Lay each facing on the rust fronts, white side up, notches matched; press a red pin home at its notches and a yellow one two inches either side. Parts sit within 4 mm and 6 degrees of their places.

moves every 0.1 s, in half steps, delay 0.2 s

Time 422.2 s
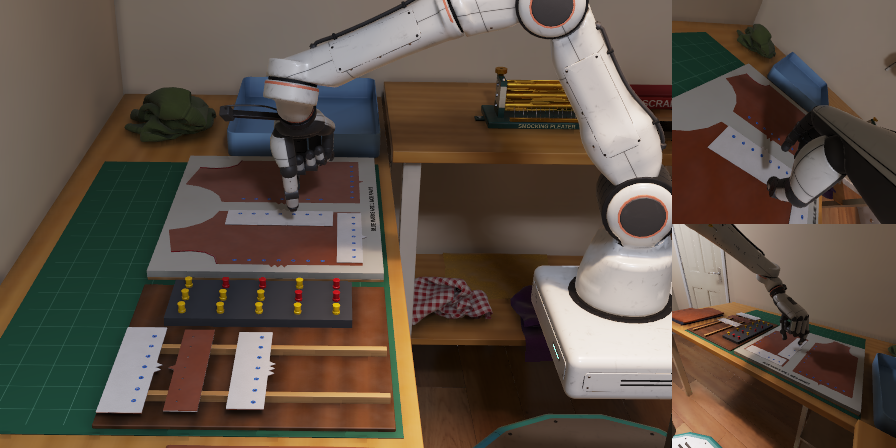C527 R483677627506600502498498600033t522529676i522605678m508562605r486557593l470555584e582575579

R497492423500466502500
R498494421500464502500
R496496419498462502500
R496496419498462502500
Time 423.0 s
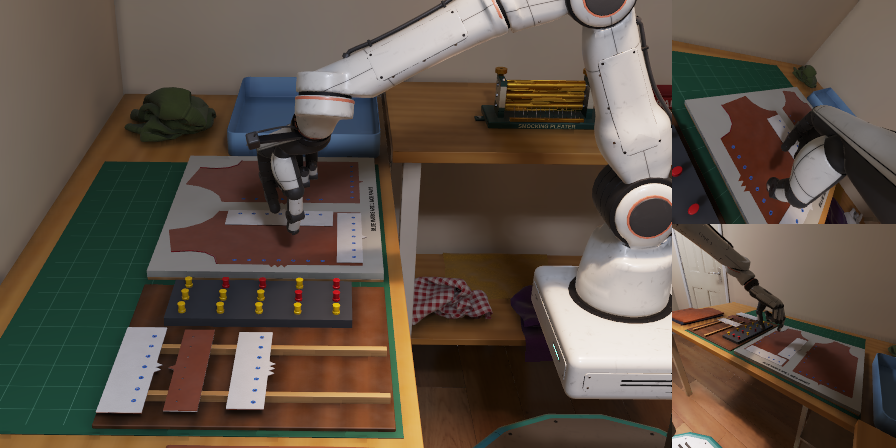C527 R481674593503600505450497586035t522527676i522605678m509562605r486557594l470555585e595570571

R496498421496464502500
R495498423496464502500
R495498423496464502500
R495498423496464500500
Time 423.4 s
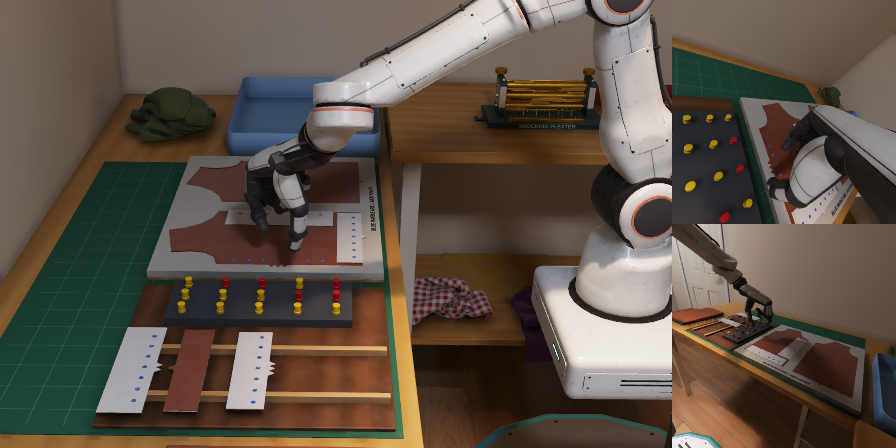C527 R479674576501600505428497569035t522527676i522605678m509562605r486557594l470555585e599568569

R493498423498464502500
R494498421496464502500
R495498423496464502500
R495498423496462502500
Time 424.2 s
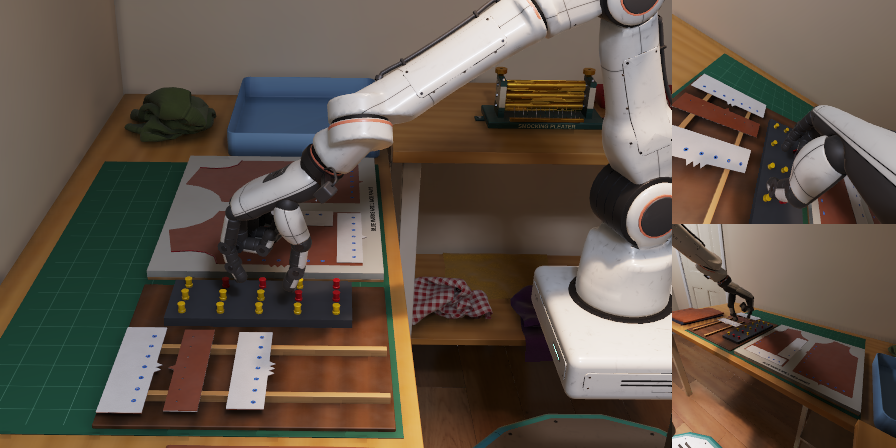C527 R476675540499600503402499520035t522527676i522605678m509562605r486557594l470555585e600569566

R493516425496478502500
R495526429
R496532451
R497532477498500500500
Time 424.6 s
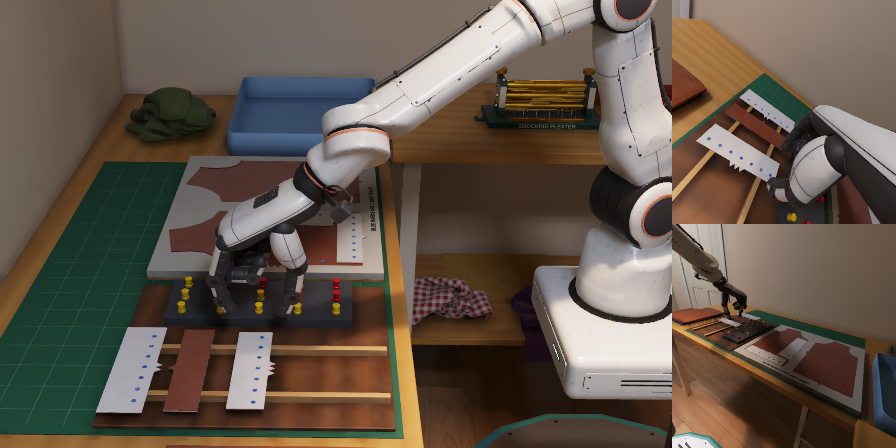C527 R475678523498600502400498500035t522527676i522605678m509562605r486557594l470555585e595570562

R500524496
hold
hold
hold
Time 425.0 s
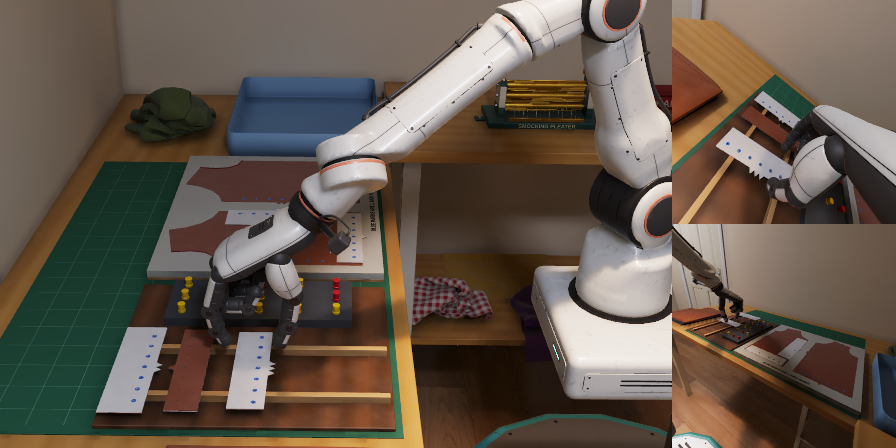C527 R474684518499600501400499500035t522527676i522605678m509562605r486557594l470555585e592572560

R502498502
R502500502
R502504502
R502508502
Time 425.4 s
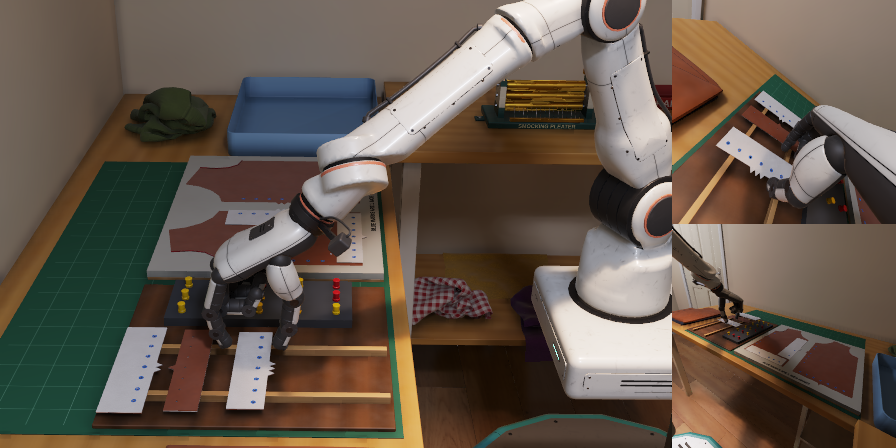C527 R474684518499600501400499500035t522527676i522605678m509562605r486557594l470555585e592572560

R502508502
R502508502
R502508502
R500510502
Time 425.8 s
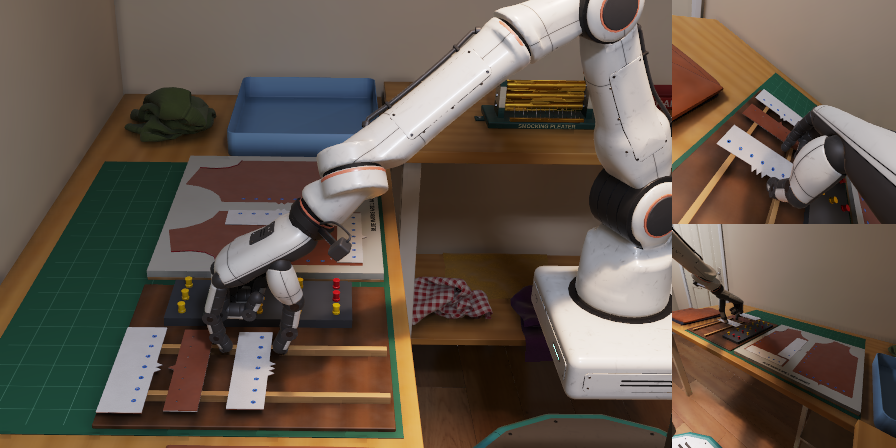C527 R474686518499600501400499500035t522527676i522605678m509562605r486557594l470555585e591572560

R500510502
R502510502
R504508502498500502500
R502506502
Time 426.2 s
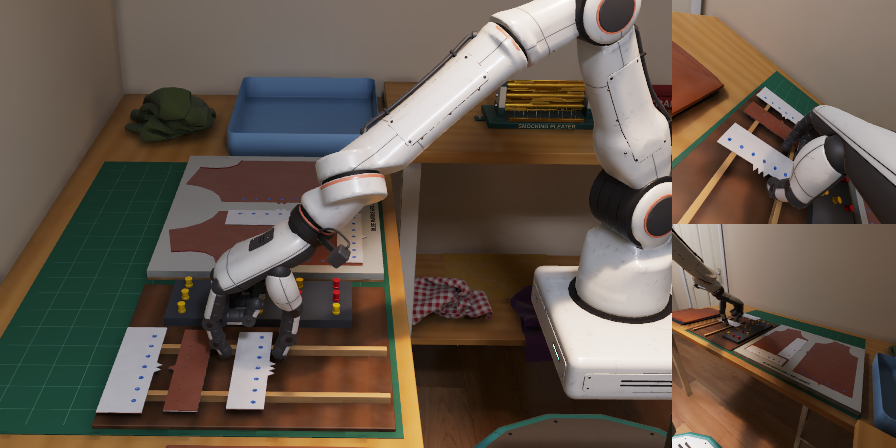C527 R474689518499600501400499500035t522527676i522605678m509562605r486557594l470555585e590573559

R502504502
R502504500
R502502500
R502498502
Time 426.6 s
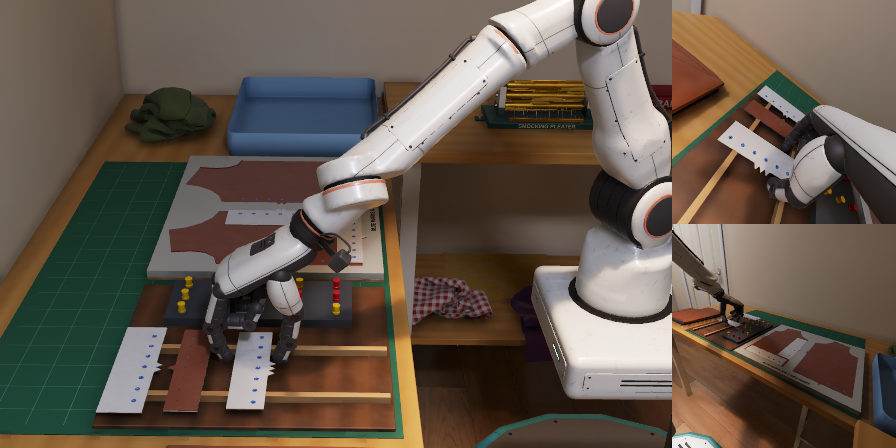C527 R474690518498600500400498500035t522527676i522605678m509562605r486557594l470555585e589573559

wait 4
Rt499500501
hold
Rt499505500i499496500
Rt500506500
hold
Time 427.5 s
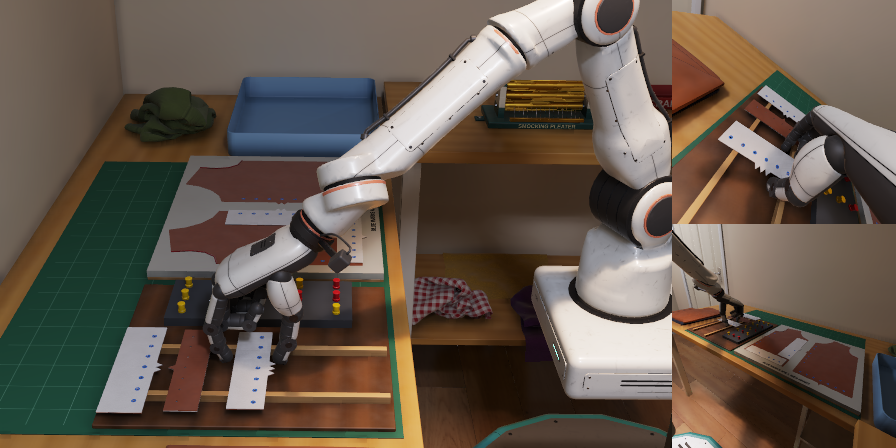C527 R474690518498600500400498500034t521528677i522605678m509562605r486557594l470555585e589573559

Rt500505500i500496500
Rt500506499i500496500
Ri500496500
Rt500504499i500497499r500500499l500500499
Rt501506499i501493499m500500497r500501497l500501497
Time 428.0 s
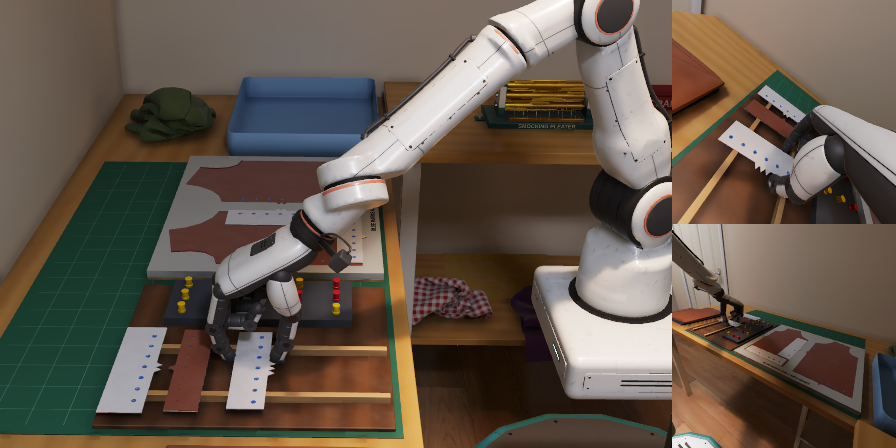C527 R474690518498600500400498500027t521534677i521602678m509561605r486557594l470555585e589573559

Rt501509498i501490498m500500495r500500496l501501496
Rr500500496l501501496
R500488500t501510498m500500495r500500496l501501496
R500474500m500500496r500500496l501501497
R501458506500504500500m500500496r500501496l500501497
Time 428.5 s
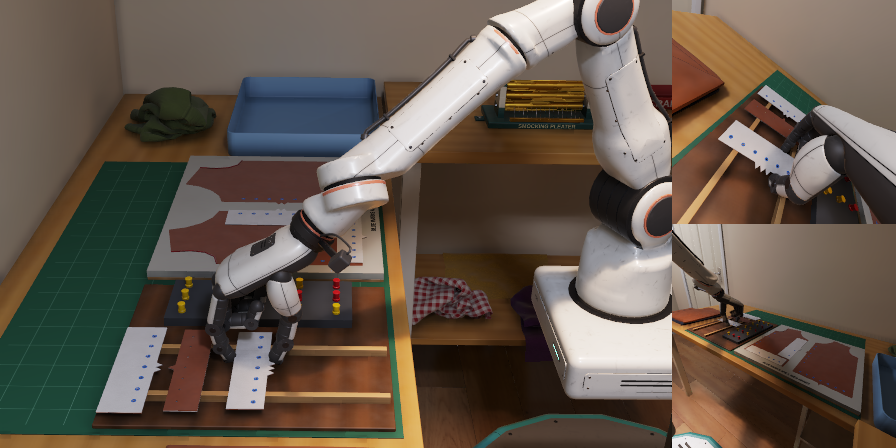C527 R474690518498600500400498500026t521534676i522601678m509562600r486557589l470557580e590573559

R505450513502512500500m500500496r500501496l500501497
R507452527502520500500m500500496r500501496l500501497
R509458541502530500500m501500496r499501496l500501497
R510466554502534498500m501501496r499501496l500501497
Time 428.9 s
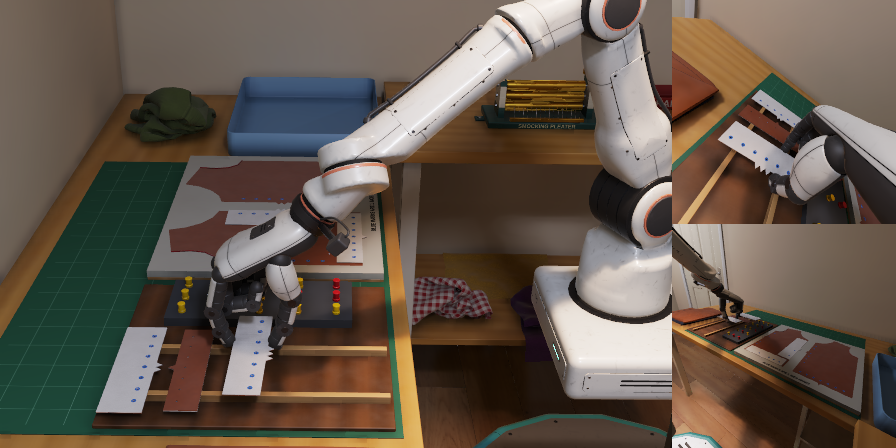C527 R474681520498600501400498506026t521534676i521601678m509562595r486558584l470558576e594571561

R509472558502536498500
R510480564502538498500m500502498r500502498
R510486564502538498500
R510492564502538498500
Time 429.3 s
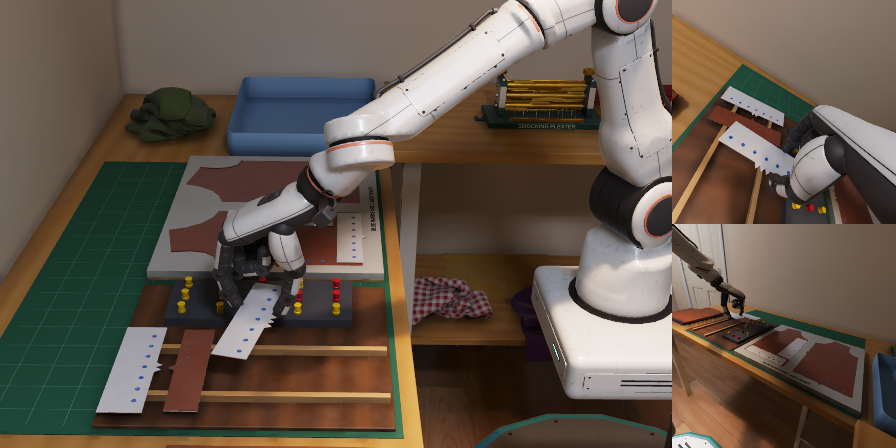C527 R476675531499600502405498532026t521534676i521601678m510563590r486559580l469559573e597570563

R510494564504536498500
R510496566504536498500
R510498568502538498500
R512500568502538496500
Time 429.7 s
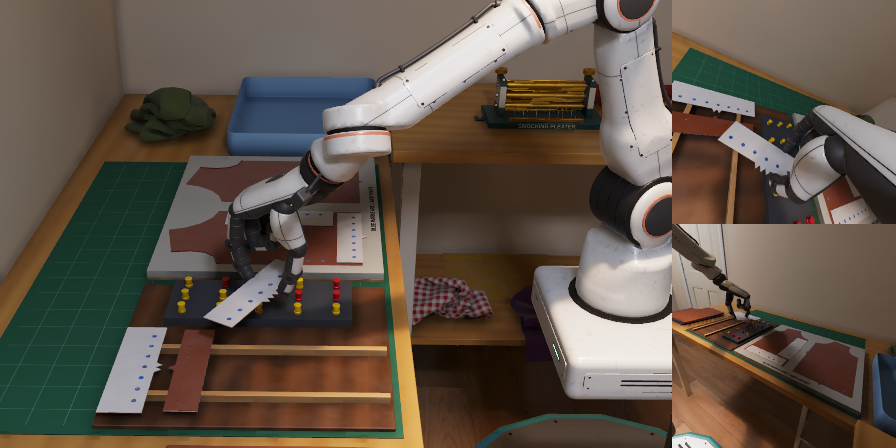C527 R478673545500600503418498557027t521534676i521601678m510564590r486560580l469559573e598569564

R512502566504538497500
R510502566504538497500
R510500566502538498500
R510500566502538498500
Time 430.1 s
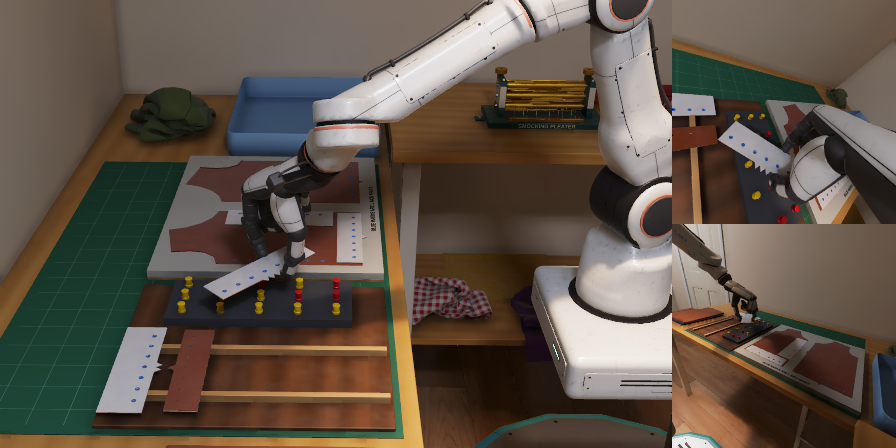C527 R481673559502600503437499578027t521534676i521601678m510564590r486560580l469559573e595570565

R510502566502536496500
R510508566502538496500
R510510566502538498500
R510512566502538498500
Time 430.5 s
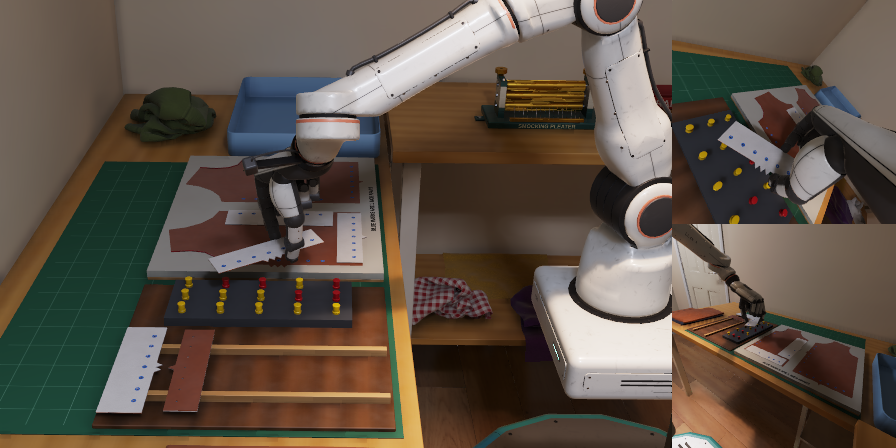C527 R483673573504600503461499592027t521534676i521601678m510564590r486560580l469559573e590572566

R511514562502536496500
R509522556500534496500
R507526545500528498500
R507530529502518498500
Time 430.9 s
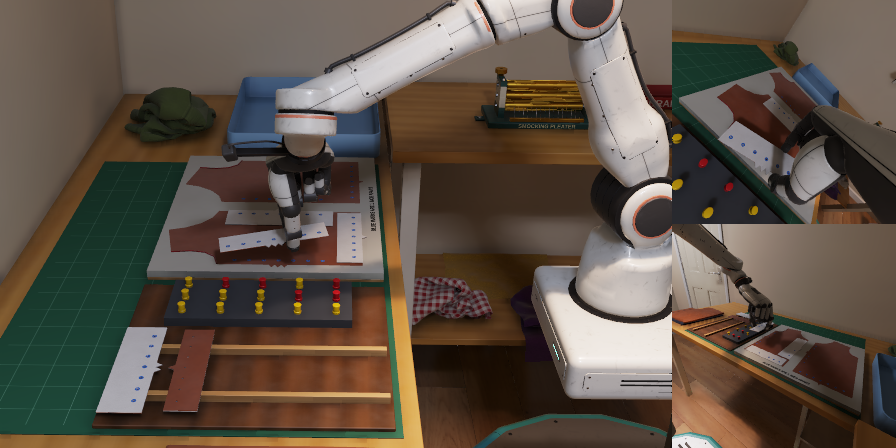C527 R485676587507600502489499599027t521534676i521601678m510564590r486560580l469559573e584574568

R504532515
R502522504
R502508500500500500500
hold
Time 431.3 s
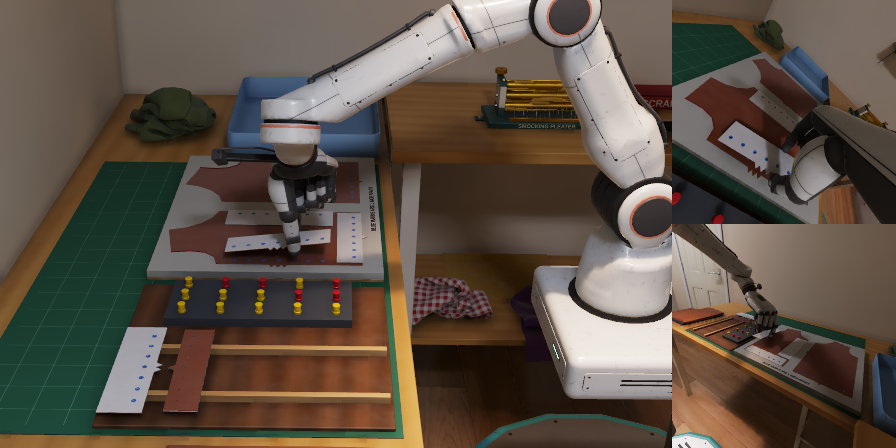C527 R486683592508600502500498600027t521534676i521601678m510564590r486560580l469559573e579577568

hold
R502506500
R502516500
R502516500
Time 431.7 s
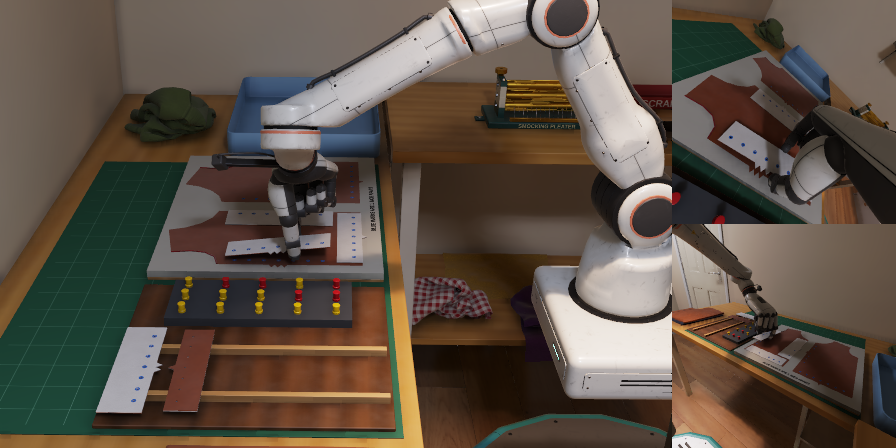C527 R486684592508600502500498600027t521534676i521601678m510564590r486560580l469559573e579577568

R500512500500498500500
hold
hold
hold
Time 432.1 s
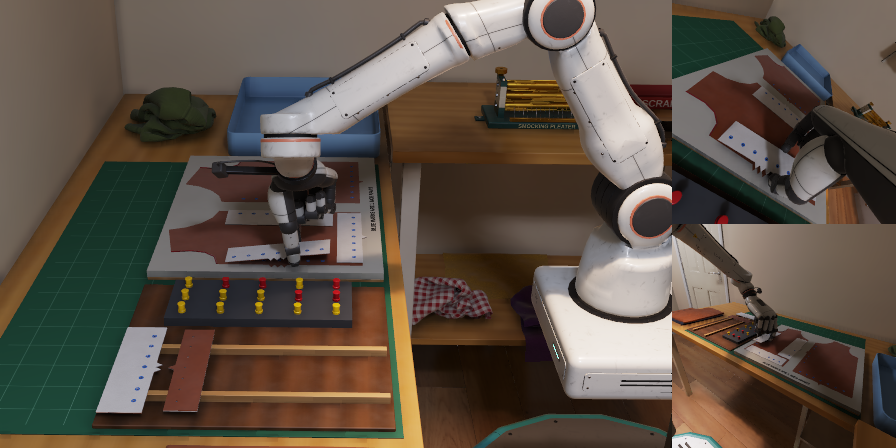C527 R486687592508600502499498600027t521534676i521601678m510564590r486560580l469559573e578577568

hold
R504498502
R504498500500502500500
R504498500
hold
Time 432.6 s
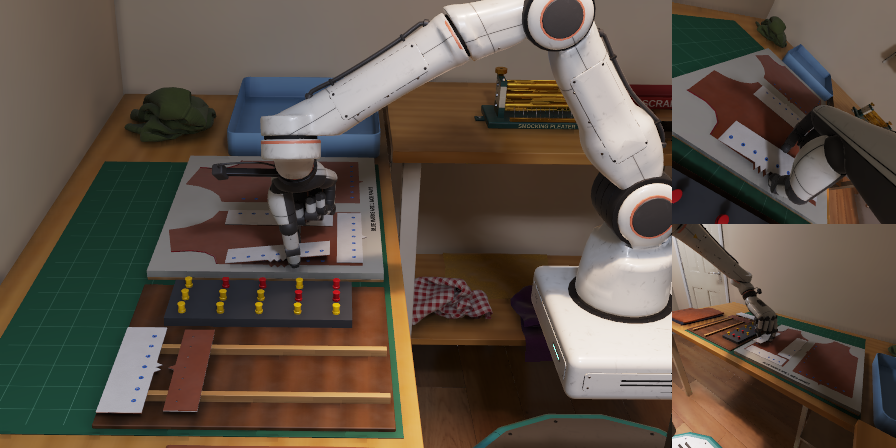C527 R486687592508600502499498600027t521534676i521601678m510564590r486560580l469559573e578577568

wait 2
Rt500505499i501495499
Rt499500500i500499500
Rt500499500i500501500
Rt500498500i500502500
Rt500498500i500502500
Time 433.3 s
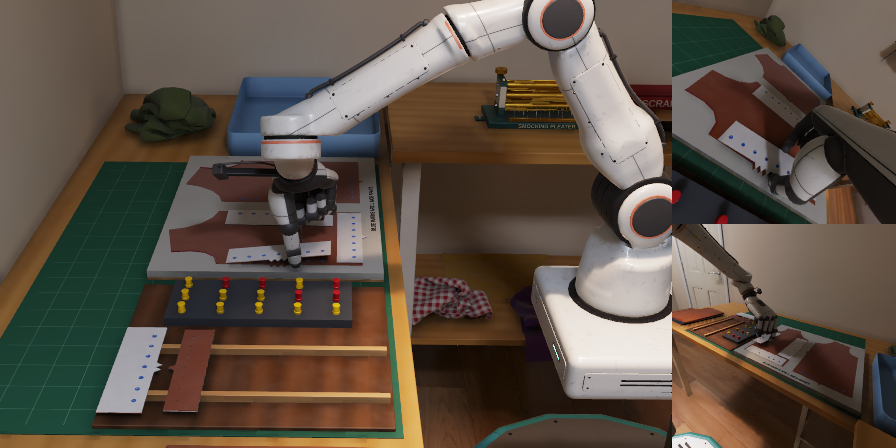C527 R486687592508600502500498600029t521533677i521602678m510564590r486560580l469559573e578577568

Rt500497500i500503500
Rt500497500i500502500m500499502r500499502l500499502
Rt500497500i500501500m500499508r500496504l500500504
R502490500m499499508r500498508l501497507
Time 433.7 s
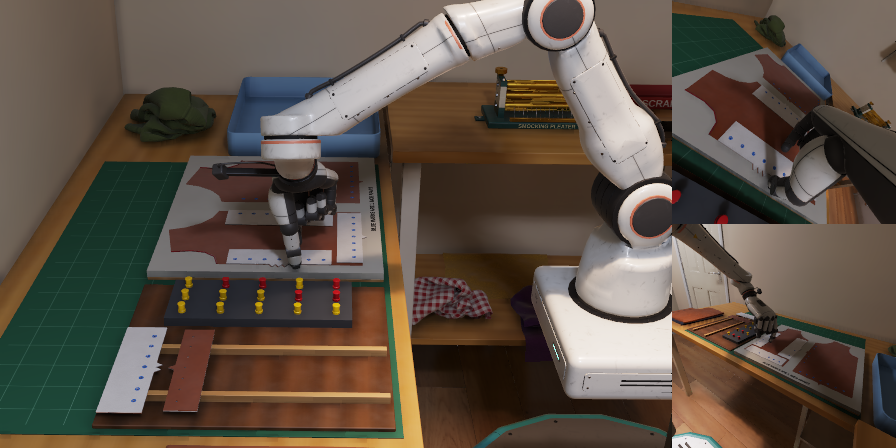C527 R486687592508600502500498600033t521530676i521605678m510564590r486560580l469559573e578577568

R502474500m499500509r500499506l500498504
R499462492500496498500m500499508r500500504l501496505
R493458477500488496500r500500503l501498504
R485462458501480492500m500500503r500500503
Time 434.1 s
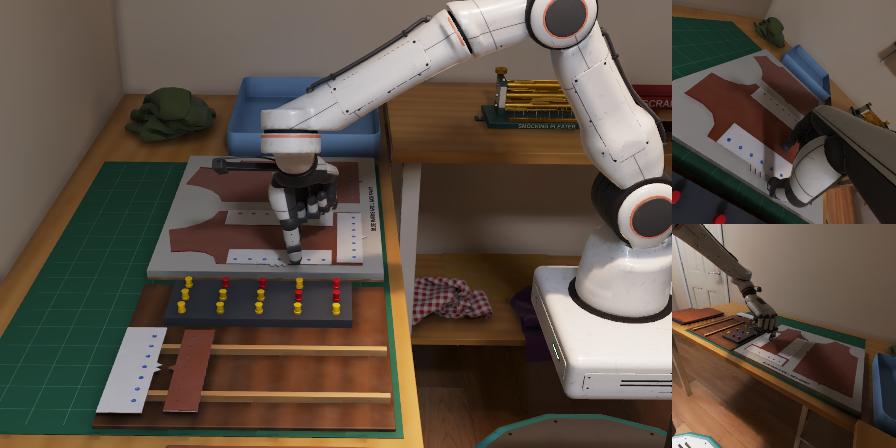C527 R486683591509600502499498600034t521528676i521605678m509562601r486557588l469556579e580576568

R481468443501474488500m500500502r500500503l501500502
R477478437502470486500r500500503l500501502
R478484431504468486500m500500501r500500503
R478488431504466486500
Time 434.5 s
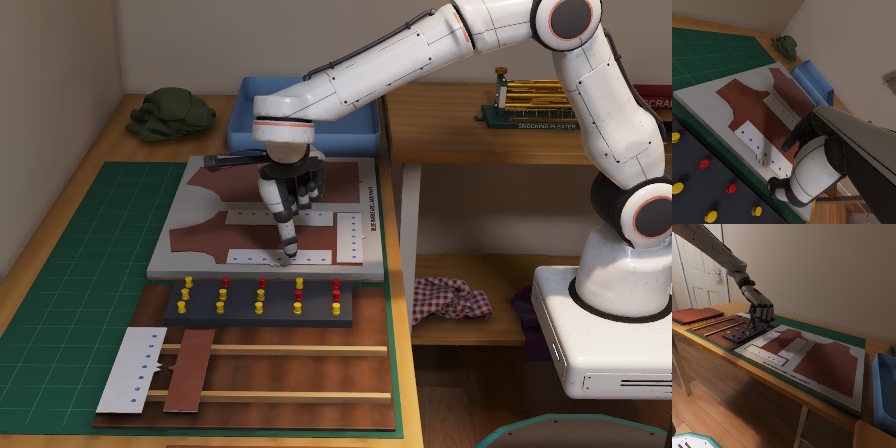C527 R482676580516599506480498598034t521528676i521605678m509561605r486557592l470555583e579577564

R476492429504466486500
R478496431505468489500
R478498429505466489500
R478500429505466489500
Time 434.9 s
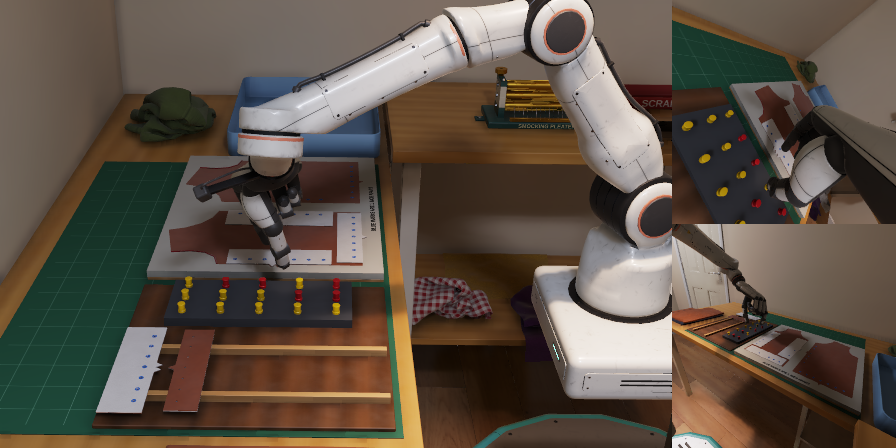C527 R477674565524596515456497590034t521528676i521605678m509562605r486557593l469556584e574581558

R478500429507466489500
R480500429507468489500
R480500429507468491500
R480500429509466493500
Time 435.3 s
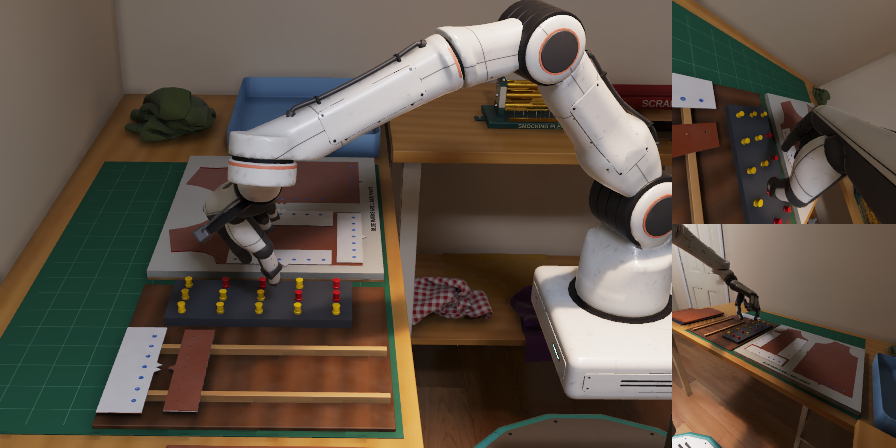C527 R472674549529592528434498575034t521528676i521605678m509562605r486557593l469556584e570586550

R480500429509466493500
R480500431509468493500
R480500431511468493500
R483500427511466493500
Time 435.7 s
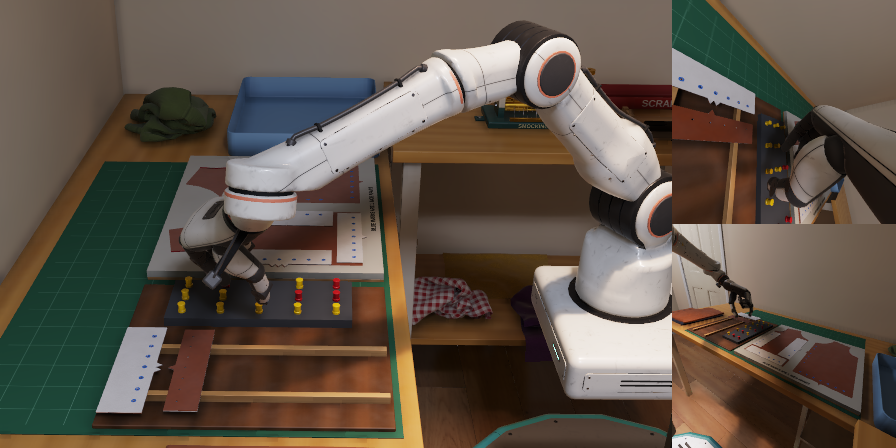C527 R467674534526587542417498556034t521528676i521605678m509562605r486557593l469556584e568592542

R482500429511466495500
R482500431512466497500
R482502429512466497500
R484502432512468497500
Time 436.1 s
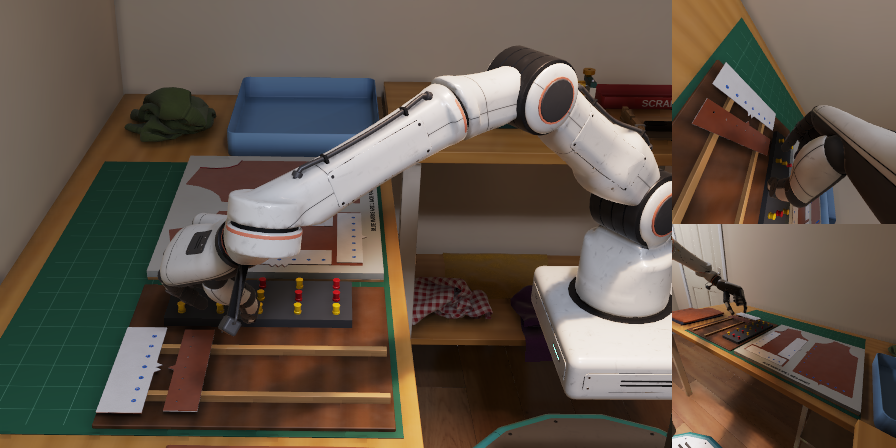C527 R462674518518581557405498532034t521528676i521605678m509562605r486557593l469556584e566598534

R484504430512466497500
R484506432512468499500
R482510429510470501500
R482518431506478501500
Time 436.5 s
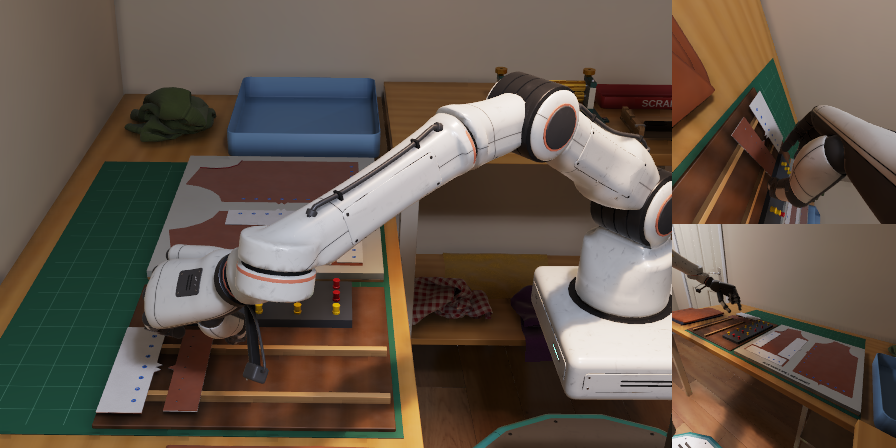C527 R457675503504574568400499508034t521528676i521605678m509562605r486557593l469556584e566604526

R481526437502490502500
R485532456
R492534481
R498524498
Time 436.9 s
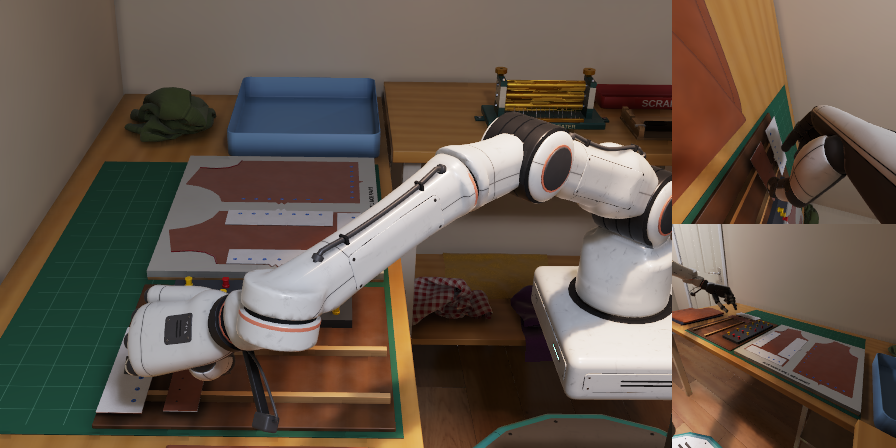C527 R453681490497571570400498498034t521528676i521605678m509562605r486557593l469556584e563617519

R502510502
hold
hold
hold
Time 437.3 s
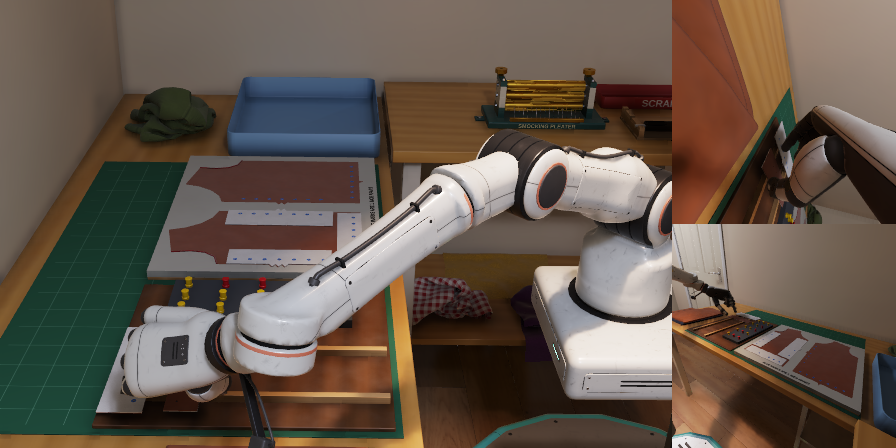C527 R452684489497571570400498498034t521528676i521605678m509562605r486557593l469556584e563619518

hold
hold
R502496504
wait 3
R502500502t500501500
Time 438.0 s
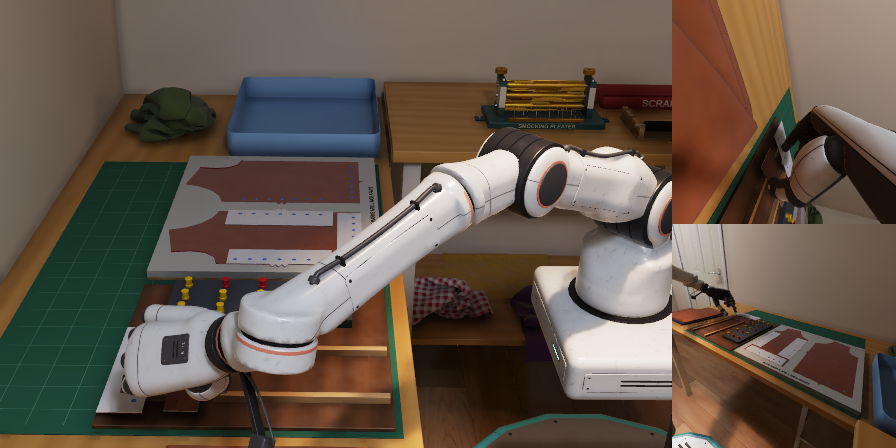C527 R452684489497571570400498498034t521528676i521605678m509562605r486557593l469556584e563618518

R502504502t501508499i501493499m500500498r500500499l501500499
R502508502t500502500i500498500m499500500r500500501l501500500
R502510502500500498500t500506499i500495499r500500499
R502510502t500497501i500502501m500500501r500500501
R502510502
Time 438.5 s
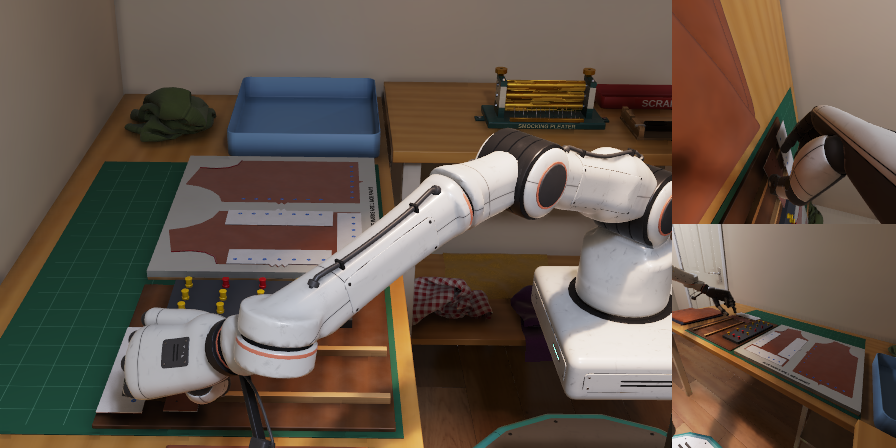C527 R452686489497571570400498498028t521533676i522601677m508561605r486557594l470556584e562619518

R502508500
R502508500t500499500i499500500
R502508502
R502508502
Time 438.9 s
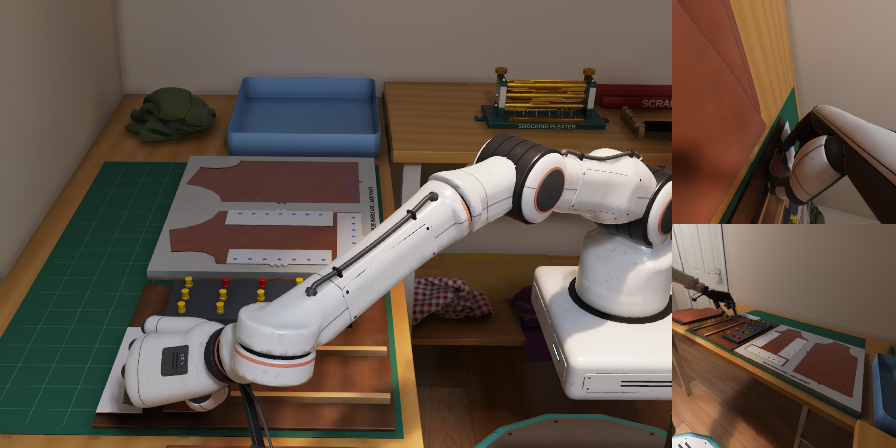C527 R452689489498571570400499498031t521530677i522603678m509561605r486557594l470556584e562620518

R502506502i500499500
hold
R502502502
R502502502
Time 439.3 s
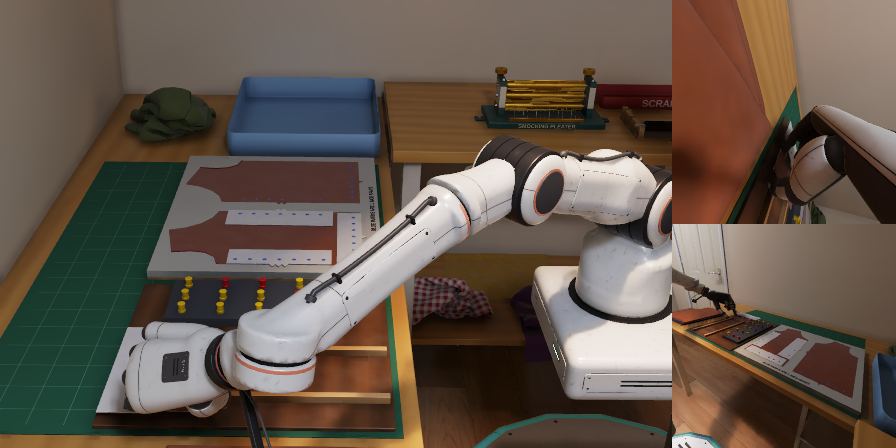C527 R452690489498571570400499498031t521530677i521603678m509561605r486557594l470556584e562621518

R502502502
R502502502
R502498502
hold
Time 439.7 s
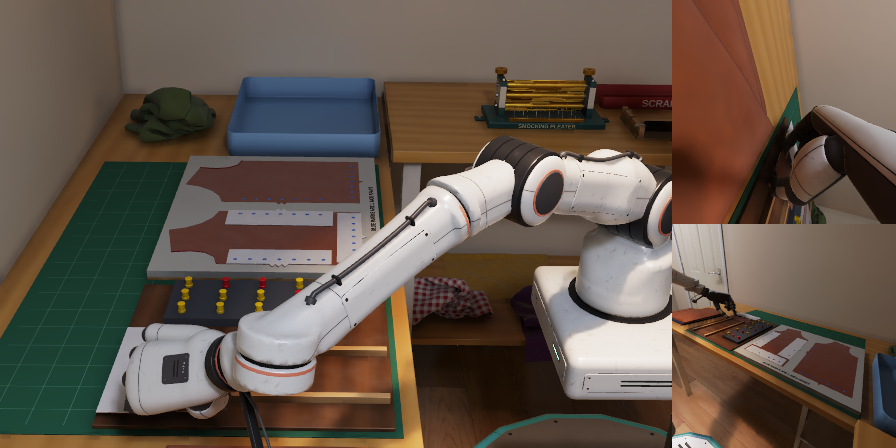C527 R452691489498571570400499498030t520531677i521603678m509561605r486557594l470556584e562621518

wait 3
Rt501500500
Rt501501500i500498500
Rt501505500i500494500
hold
Ri500494500
Rt501504500i500494500
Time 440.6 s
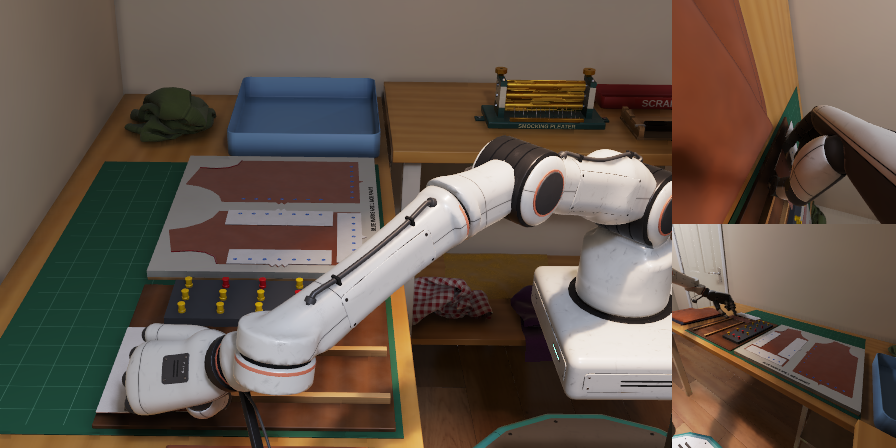C527 R452691489498571570400499498027t521533677i522600678m509561605r486557594l470556584e562621518

Rt500503499i500496499r500500499
Rt501507499i501494498m500500497r500500497l500500497
Rt501506499m500500495r500500496l501500496
Rr500500496
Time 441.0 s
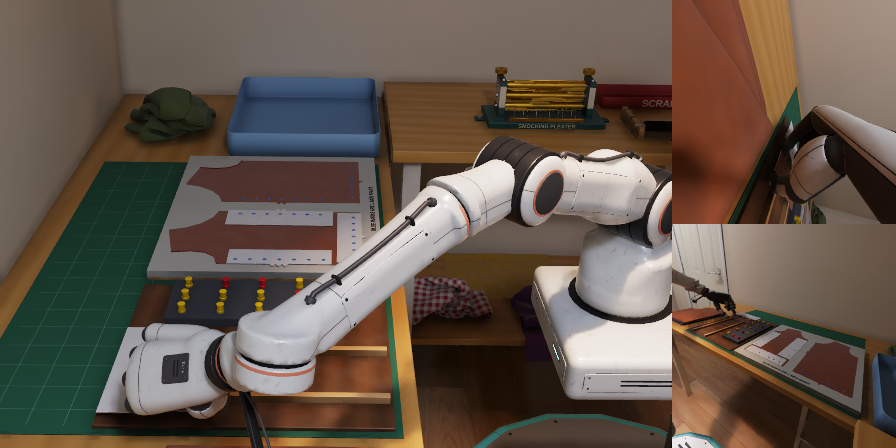C527 R452691489498571570400499498024t521534677i522597678m509561605r486557593l470556584e562621518

Rt501507499i500495499m500500495r500500496l501501496
Ri500494499m500500496r500500496
Rt501508499i500493499m500500496r500500496l500501497
Rt501509498m500500496r499501496l500501497
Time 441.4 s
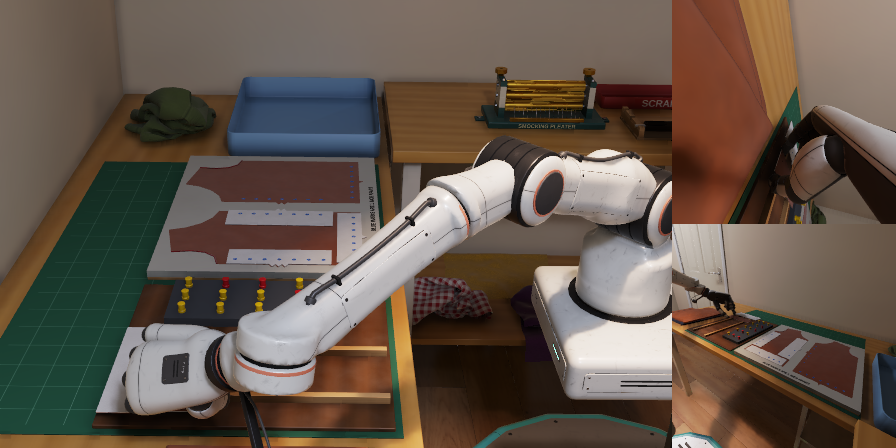C527 R452691489498571570400499498024t521534677i522596678m509562598r486557588l471556579e562621518

Rm500500496r499501496l500501497
R502486502i501492498m500500496r500501496l500501497
R502468502498500502500t501506499i501493499m500501497r500501497l500501497
R502448504490500501500t501507499i501492498r500502498l500501498
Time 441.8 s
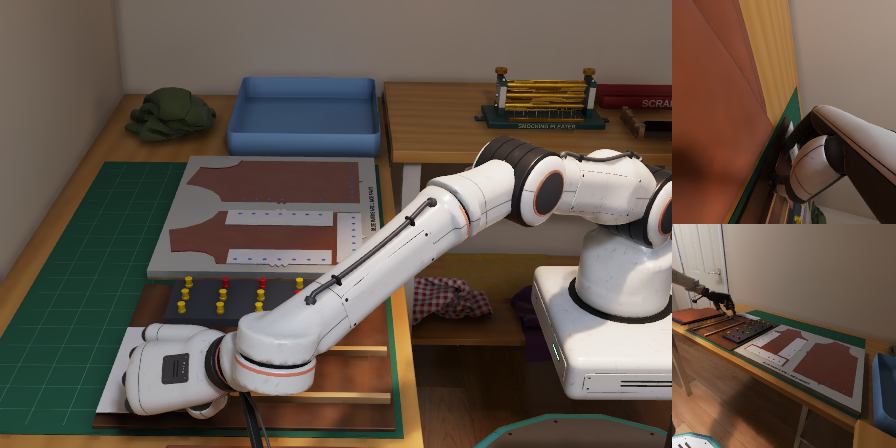C527 R452691489498571570400499498023t521535676i521597678m509562593r486557583l470558575e562621518

R501434508480500500500t501509498i501491498m500502498
R501418512472500499500r499502499l500501499
R503406512468500498500r499502499
R504402515464500500500m500500499r499502498
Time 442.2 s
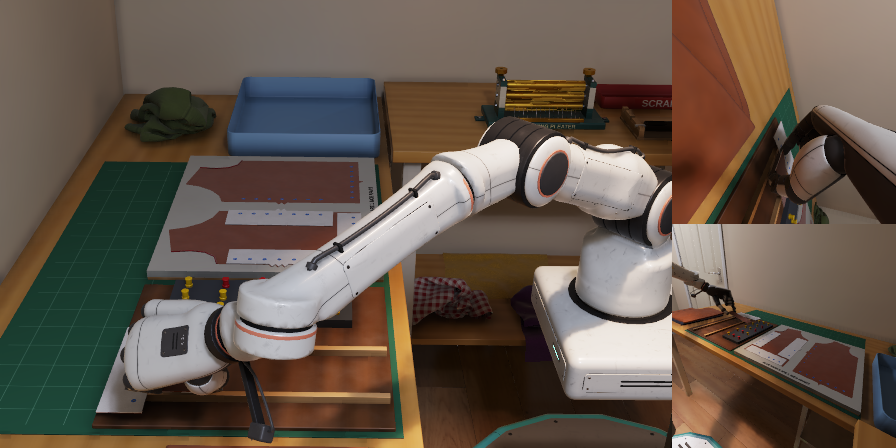C527 R452680490497578563400498498024t521535676i521596678m509563590r486559581l469559573e565609523

R504410517462502499500
R502424514462502499500
R501440512462500499500
R503450512462500499500
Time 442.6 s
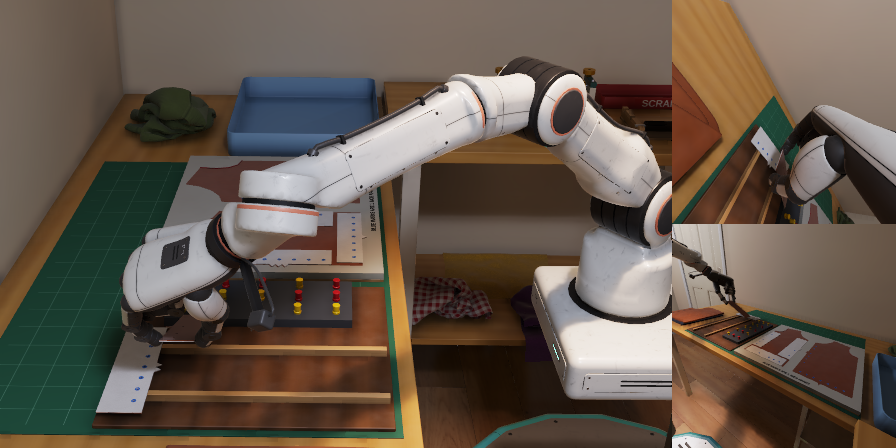C527 R453661491498592540400498499024t521535676i521596678m509564589r485561579l469560572e570594535

R503454512462500499500
R503460512464500500500
R502462514462500499500
R503468510462500499500
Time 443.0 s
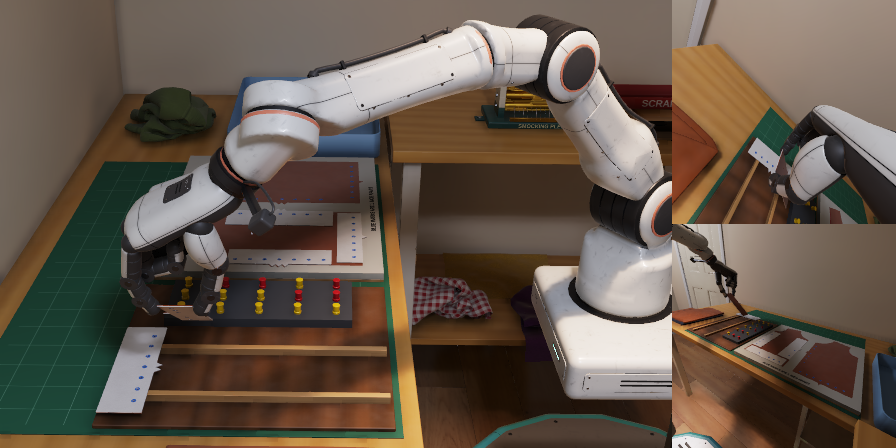C527 R453651492498599513400499499024t521535676i521596678m509564589r485561579l469560572e576584545

R501470510464502500500
R501476508462502499500
R503480510462500499500
R503486510464500500500
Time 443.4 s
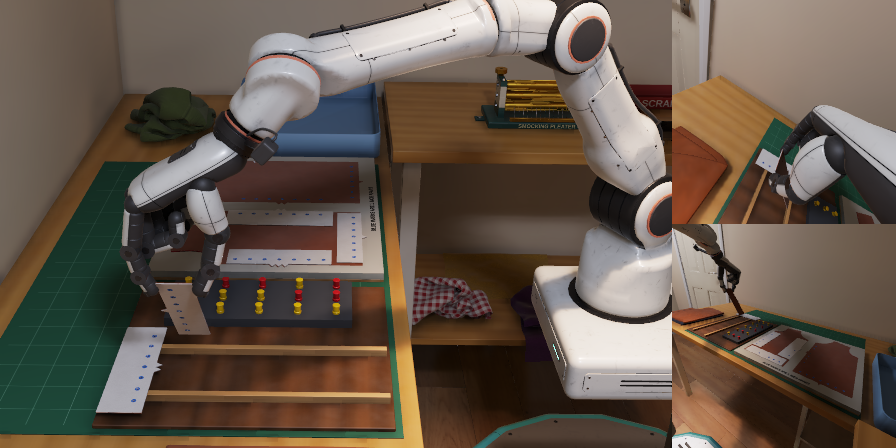C527 R453645492499599485400499500024t521535676i521596678m509564589r485561579l469560572e580578553

R501490508462500499500
R501496506462500499500
R503500508462500499500
R503502508464500500500
